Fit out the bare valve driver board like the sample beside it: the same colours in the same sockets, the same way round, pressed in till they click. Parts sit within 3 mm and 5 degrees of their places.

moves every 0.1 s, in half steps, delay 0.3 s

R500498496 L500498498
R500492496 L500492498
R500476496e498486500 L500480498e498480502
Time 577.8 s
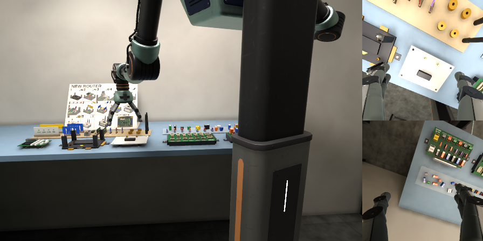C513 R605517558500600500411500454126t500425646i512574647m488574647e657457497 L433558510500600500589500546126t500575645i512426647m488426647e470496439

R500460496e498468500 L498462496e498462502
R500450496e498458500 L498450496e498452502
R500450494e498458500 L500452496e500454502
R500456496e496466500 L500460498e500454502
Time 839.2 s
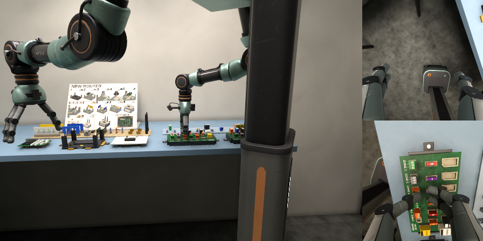C513 R505571503499600500495500600012t500489640i512518646m488518646e572490468 L387546417500600500548500588126t500575645i512426647m488426647e456483380

R504508501t500481508
R503506500t500480507
R502508497t500481505
R504510495t500484504
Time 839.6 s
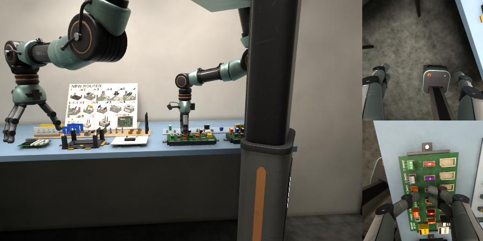C513 R505570504500600500495500600017t500484645i512518646m488518646e572490468 L387546418500600500548500588126t500575645i512426647m488426647e456483380

Rt500486503
Rt500487503
R503504492t500488502
R504490491t500489502
R510482497502502501500t500485500i500507500m500507500
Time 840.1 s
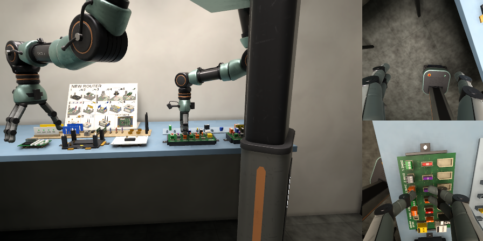C513 R505569505500600501495499600023t500478647i512518646m488518646e573490468 L387546418500600500548500588126t500575645i512426647m488426647e456483380

R514478511502506501500t500497498
R535486534500516500500t500505497
R559494558500528500500t500509497
R582500577500540500500
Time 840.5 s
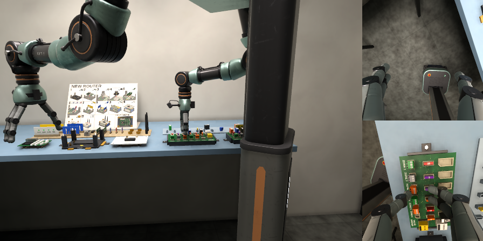C513 R506567504499600501496499600039t500465649i512521646m488521646e575489469 L386546418500600500548500588126t500575645i512426647m488426647e456484380

R595500587499552502500
R597498584500556503500
R602498577502560501500t500501500
R605498570500560500500
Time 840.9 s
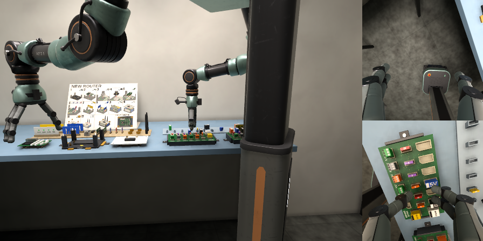C513 R518566517500600501519499598035t500473645i512525646m488525646e588479487 L387546418500600500548500588126t500575645i512426647m488426647e456484380

R608498567500560500500
R610498564500560500500
R615498560500560500500
R618498552500558500500
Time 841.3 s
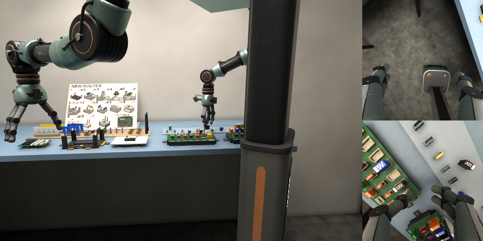C513 R540566534500600501558500581035t500474645i512525646m488525646e600460505 L387546418500600500548500588126t500575645i512426647m488426647e456483380

R622498548500558500500
R620506541502554501500
R609518535502544501500
R587524524500532500500
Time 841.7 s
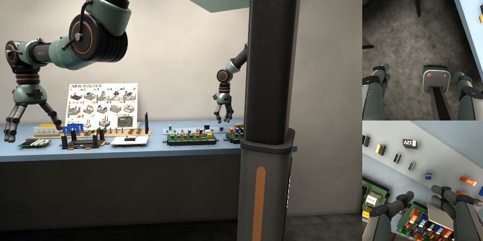C513 R564566546500600500587500550034t500474645i512525646m488525646e603444515 L387546418500600500548500588126t500575645i512426647m488426647e456483380

R554524511500518500500
R524516501500508500500
R507506498
R501500498
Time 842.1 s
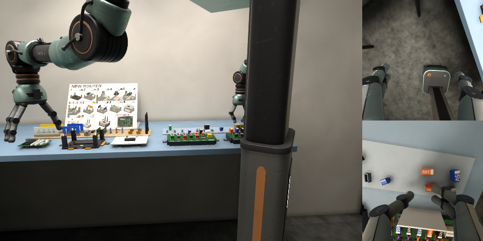C513 R584570554499600501597501523034t500474645i512525646m488525646e604446512 L387546418500600500548500588126t500575645i512426647m488426647e456483380

hold
hold
hold
hold
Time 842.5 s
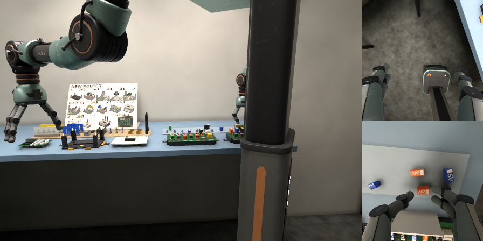C513 R586572554499600501598501521034t500474645i512525646m488525646e604448511 L387546418500600500548500588126t500575645i512426647m488426647e456483380

hold
hold
hold
R500496497
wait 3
R501500496
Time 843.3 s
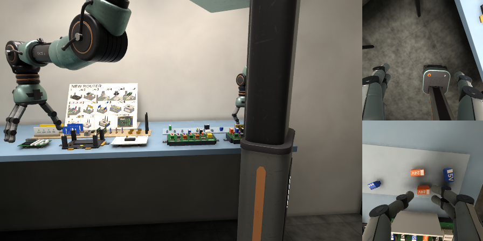C513 R586571554499600501598501521034t500474645i512525646m488525646e604448511 L387546418500600500548500588126t500575645i512426647m488426647e456483380

R501504496
R501512496500502500500
R501516496
R502518497
R501514498t500504500i500496500m500496500
R501510498t500505500i500495500
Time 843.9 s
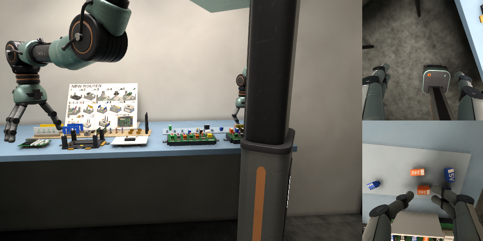C513 R586573553499600501598501520034t500474645i512525646m488525646e603451509 L387546418500600500548500588126t500575645i512426647m488426647e456483380

R500506497m500496500
R500502497t500504500i500495500m500496500
Ri500498500m500498500
Rt500504499i500497499m500497499
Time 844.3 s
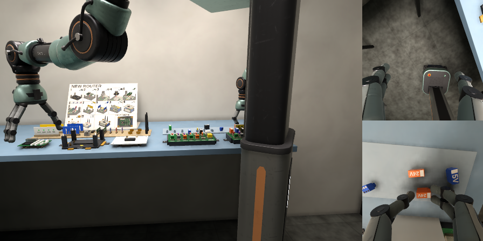C513 R586577553499600500598501520028t500477645i512522646m488522646e602455508 L387546418500600500548500588126t500575645i512426647m488426647e456483380

Ri500498499m500498499
Rt500505498i500497499m500496499
hold
R501494498t500504499
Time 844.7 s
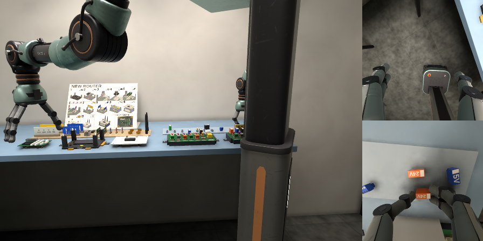C513 R586577553499600501598501520024t500479645i512520646m488520646e602455508 L387546418500600500548500588126t500575645i512426647m488426647e456483380

R501480498i500496499
R501462498501498498500
R498440499501484498500t500503499i500497499m500498499
R495432496500466500500i500498500m500498500
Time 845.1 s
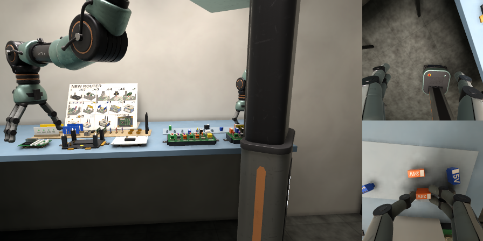C513 R586576553499600500598501520023t500480645i512520646m488520646e603453508 L387546418500600500548500588126t500575645i512426647m488426647e456483380

R484452491500434500500
R470478487500406500500
R453494482500390500500i500497499
R443496479500388500500m500497499
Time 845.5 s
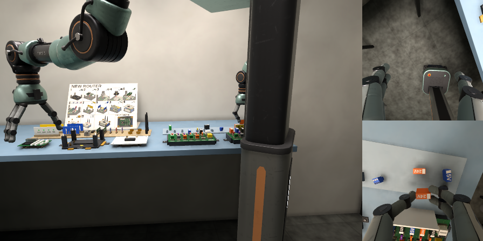C513 R586565553500600501593500536024t500480645i512520646m488520646e604437518 L387546418500600500548500588126t500575645i512426647m488426647e456483380

R431498475500386500500t500504499i500496499m500496499
R428498473500386500500
R427498470501388498500
R429496468501388498500
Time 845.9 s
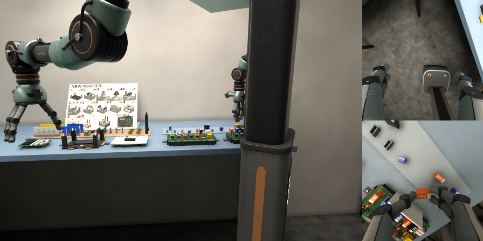C513 R575564550499600501540500592024t500480645i512520647m488520647e603438518 L387546418500600500548500588126t500575645i512426647m488426647e456483380

R425496466500384500500
R428498466500386500500
R428498463500384500500
R431498462500386500500
